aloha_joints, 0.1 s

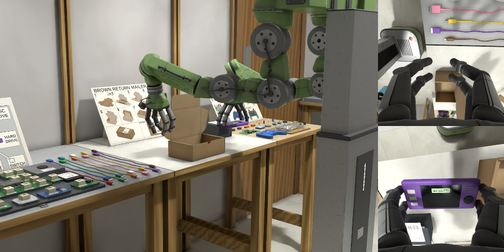R joints 3 -3 69 44 124 142 36, 541 -224 112, 0 -1 -100, 10 100 -1, 126, tips 18 -78 143, 18 79 143, -18 79 143, -18 -79 143. L joints 16 -7 87 29 133 147 -71, 516 269 155, 0 -21 -98, 100 0 0, 34, tips 18 25 146, 18 -25 147, -18 -25 147, -18 25 146. Torso joints 709. Base. Camera -755 1527 500, 66 -73 -18, -74 -67 0
[0.277, -0.126, 1.525, 0.510, 2.326, 2.562, -1.236, 0.27, 0.018, 0.025, 0.146, 0.018, -0.025, 0.147, -0.018, -0.025, 0.147, -0.018, 0.025, 0.146, 0.056, -0.049, 1.206, 0.768, 2.163, 2.485, 0.636, 1.00, 0.018, -0.078, 0.143, 0.018, 0.079, 0.143, -0.018, 0.079, 0.143, -0.018, -0.079, 0.143, 0.709, 0.000, 0.000, 0.000]

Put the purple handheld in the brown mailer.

[0.278, -0.127, 1.523, 0.513, 2.329, 2.560, -1.235, 0.27, 0.018, 0.025, 0.146, 0.018, -0.025, 0.147, -0.018, -0.026, 0.148, -0.018, 0.025, 0.146, -0.056, -0.023, 1.179, 0.766, 2.169, 2.489, 0.729, 1.00, 0.018, -0.056, 0.149, 0.018, 0.047, 0.151, -0.018, 0.047, 0.151, -0.018, -0.044, 0.151, 0.710, 0.000, 0.000, 0.000]
